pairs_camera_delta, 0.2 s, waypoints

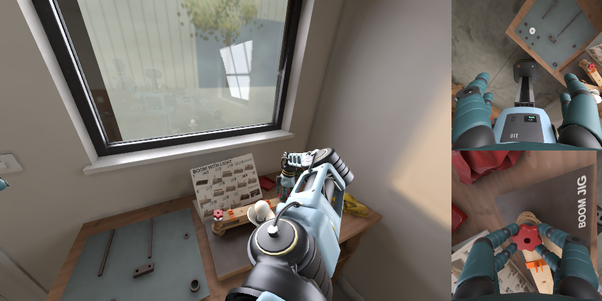R 306 238 799, 0 90 44, 4 44 -90, 29, tips 19 -20 131, 19 25 131, -19 21 132, -19 -24 131. L -344 63 147, 0 90 44, 46 -39 80, 112, tips 19 66 131, 19 -66 131, -19 -66 131, -19 66 131. Base. Camera 1523, 0 -90 -44

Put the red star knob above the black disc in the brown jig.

R: position x=+0 y=-10 z=-5 rotation rx=+0.3 ry=-9.0 rz=-4.5 grip=-18 thumb thumb_x=+0 thumb_y=+8 thumb_z=-3 index index_x=+0 index_y=-11 index_z=-3 middle middle_x=+0 middle_y=-8 middle_z=-3 ring ring_x=+0 ring_y=+11 ring_z=-3 | L: position x=+0 y=+0 z=+0 | base forward=+0 left=+0 turn_left=+0.0
